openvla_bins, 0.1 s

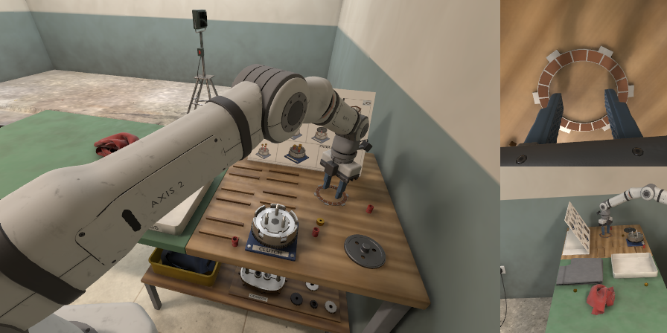R 264 75 761, -3 82 57, 49 51 -71, 43. Base. Camera 1333, 3 -82 -57

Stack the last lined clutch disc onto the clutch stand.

128 130 129 128 128 128 100 128 128 128
